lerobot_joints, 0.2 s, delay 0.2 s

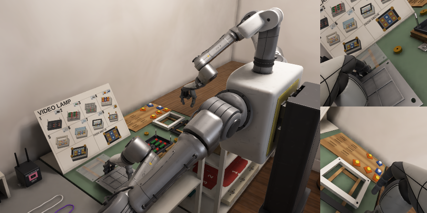R joints 101 77 -122 121 -137 42 -89, 539 -310 122, 0 -1 -100, 100 0 0, 22, tips 14 24 134, 16 78 135, 7 47 80, -11 44 71. L joints 12 65 -53 136 7 -70 76, 466 284 24, 2 0 -100, -100 0 -2, 104, tips 9 11 132, 25 -117 132, 6 -116 133, -11 -116 130. Torso joints 796. Base. Camera -246 914 830, 56 -70 -45, -78 -63 1
{"right_j1.pos": 100.9, "right_j2.pos": 76.7, "right_j3.pos": -122.4, "right_j4.pos": 121.4, "right_j5.pos": -136.9, "right_j6.pos": 42.0, "right_j7.pos": -88.5, "right_grip.pos": 21, "right_thumb_x.pos": 14.3, "right_thumb_y.pos": 24.4, "right_thumb_z.pos": 133.9, "right_index_x.pos": 16.4, "right_index_y.pos": 77.7, "right_index_z.pos": 135.3, "right_middle_x.pos": 6.9, "right_middle_y.pos": 47.2, "right_middle_z.pos": 80.1, "right_ring_x.pos": -10.6, "right_ring_y.pos": 43.5, "right_ring_z.pos": 71.0, "left_j1.pos": 12.5, "left_j2.pos": 65.3, "left_j3.pos": -53.4, "left_j4.pos": 135.9, "left_j5.pos": 7.4, "left_j6.pos": -70.3, "left_j7.pos": 75.8, "left_grip.pos": 100, "left_thumb_x.pos": 8.7, "left_thumb_y.pos": 11.2, "left_thumb_z.pos": 131.7, "left_index_x.pos": 24.8, "left_index_y.pos": -116.6, "left_index_z.pos": 132.2, "left_middle_x.pos": 6.5, "left_middle_y.pos": -115.8, "left_middle_z.pos": 133.3, "left_ring_x.pos": -11.1, "left_ring_y.pos": -116.4, "left_ring_z.pos": 129.9, "t1.pos": 795.6, "forward.pos": 0.0, "left.pos": 0.0, "turn_left.pos": 0.0}

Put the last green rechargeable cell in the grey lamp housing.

{"right_j1.pos": 100.9, "right_j2.pos": 76.7, "right_j3.pos": -122.4, "right_j4.pos": 121.4, "right_j5.pos": -136.9, "right_j6.pos": 42.0, "right_j7.pos": -88.5, "right_grip.pos": 21, "right_thumb_x.pos": 14.2, "right_thumb_y.pos": 24.5, "right_thumb_z.pos": 133.9, "right_index_x.pos": 16.2, "right_index_y.pos": 76.7, "right_index_z.pos": 135.2, "right_middle_x.pos": 6.9, "right_middle_y.pos": 46.7, "right_middle_z.pos": 79.6, "right_ring_x.pos": -10.6, "right_ring_y.pos": 44.1, "right_ring_z.pos": 70.8, "left_j1.pos": 12.7, "left_j2.pos": 65.5, "left_j3.pos": -53.2, "left_j4.pos": 136.4, "left_j5.pos": 7.8, "left_j6.pos": -70.7, "left_j7.pos": 75.7, "left_grip.pos": 93, "left_thumb_x.pos": 7.6, "left_thumb_y.pos": -7.4, "left_thumb_z.pos": 134.4, "left_index_x.pos": 23.9, "left_index_y.pos": -105.4, "left_index_z.pos": 135.2, "left_middle_x.pos": 6.4, "left_middle_y.pos": -109.4, "left_middle_z.pos": 134.2, "left_ring_x.pos": -11.1, "left_ring_y.pos": -112.1, "left_ring_z.pos": 131.1, "t1.pos": 795.8, "forward.pos": 0.0, "left.pos": 0.1, "turn_left.pos": 0.0}
